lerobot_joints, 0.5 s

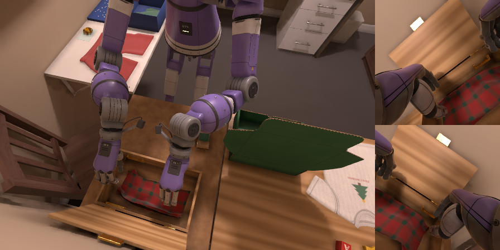R joints 58 16 -36 88 5 -65 39, 636 -84 896, 23 5 -97, 97 -1 23, 22, tips 15 28 124, 21 65 125, 4 65 125, -12 66 122. L joints 59 17 -38 87 3 -66 36, 640 99 898, 25 5 -97, -97 4 -25, 48, tips 15 -16 124, 21 -79 125, 4 -78 125, -12 -78 122. Torso joints 462. Base. Camera 733 158 1527, -47 -8 -88, -24 97 3
{"right_j1.pos": 57.9, "right_j2.pos": 15.7, "right_j3.pos": -36.3, "right_j4.pos": 87.8, "right_j5.pos": 5.3, "right_j6.pos": -65.2, "right_j7.pos": 39.2, "right_grip.pos": 23, "right_thumb_x.pos": 15.2, "right_thumb_y.pos": 28.2, "right_thumb_z.pos": 124.4, "right_index_x.pos": 21.0, "right_index_y.pos": 65.1, "right_index_z.pos": 125.4, "right_middle_x.pos": 4.2, "right_middle_y.pos": 65.2, "right_middle_z.pos": 124.9, "right_ring_x.pos": -12.4, "right_ring_y.pos": 65.9, "right_ring_z.pos": 121.8, "left_j1.pos": 58.9, "left_j2.pos": 16.6, "left_j3.pos": -37.8, "left_j4.pos": 87.4, "left_j5.pos": 2.9, "left_j6.pos": -66.1, "left_j7.pos": 36.0, "left_grip.pos": 50, "left_thumb_x.pos": 14.9, "left_thumb_y.pos": -15.7, "left_thumb_z.pos": 124.4, "left_index_x.pos": 20.8, "left_index_y.pos": -78.7, "left_index_z.pos": 125.4, "left_middle_x.pos": 3.9, "left_middle_y.pos": -78.4, "left_middle_z.pos": 125.4, "left_ring_x.pos": -12.4, "left_ring_y.pos": -78.2, "left_ring_z.pos": 122.0, "t1.pos": 462.1, "forward.pos": 0.0, "left.pos": 0.0, "turn_left.pos": 0.0}

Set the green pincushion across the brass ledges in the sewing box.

{"right_j1.pos": 46.7, "right_j2.pos": 26.4, "right_j3.pos": -32.8, "right_j4.pos": 115.8, "right_j5.pos": 8.3, "right_j6.pos": -82.6, "right_j7.pos": 39.8, "right_grip.pos": 23, "right_thumb_x.pos": 15.3, "right_thumb_y.pos": 28.2, "right_thumb_z.pos": 124.5, "right_index_x.pos": 21.1, "right_index_y.pos": 65.2, "right_index_z.pos": 124.8, "right_middle_x.pos": 4.2, "right_middle_y.pos": 65.1, "right_middle_z.pos": 124.9, "right_ring_x.pos": -12.7, "right_ring_y.pos": 65.7, "right_ring_z.pos": 121.8, "left_j1.pos": 47.0, "left_j2.pos": 26.5, "left_j3.pos": -37.8, "left_j4.pos": 117.4, "left_j5.pos": 8.7, "left_j6.pos": -75.5, "left_j7.pos": 32.8, "left_grip.pos": 71, "left_thumb_x.pos": 14.9, "left_thumb_y.pos": -4.9, "left_thumb_z.pos": 124.0, "left_index_x.pos": 20.8, "left_index_y.pos": -88.4, "left_index_z.pos": 125.4, "left_middle_x.pos": 4.2, "left_middle_y.pos": -88.5, "left_middle_z.pos": 125.2, "left_ring_x.pos": -12.4, "left_ring_y.pos": -89.2, "left_ring_z.pos": 122.0, "t1.pos": 461.7, "forward.pos": 0.0, "left.pos": 0.0, "turn_left.pos": 0.0}
